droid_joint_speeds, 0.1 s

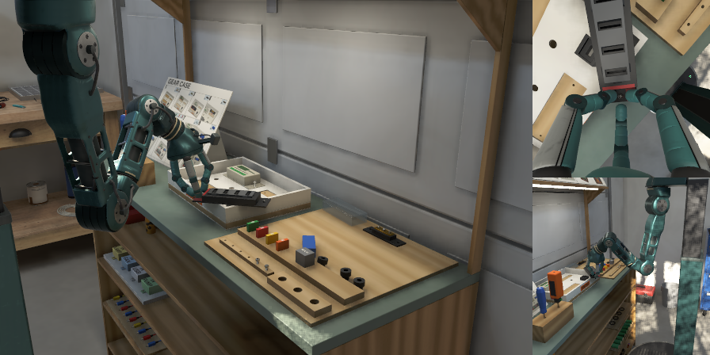R joints -37 5 133 -33 -96 -168, 402 124 923, 17 -19 -97, -98 -9 -16, 16, tips 0 -17 152, 14 8 152, -14 8 152. Torso joints 666. Base. Camera -194 -1018 1389, 55 77 -32, 81 -58 -1

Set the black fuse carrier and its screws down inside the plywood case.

[-0.07, 0.08, 0.05, -0.06, -0.13, -0.03, 0.68, 0.000, -0.055, 0.000, 0.055, 0.028, 0.000, -0.045, 0.029, -0.001, 0.000, 0.000, 0.000, 0.00]
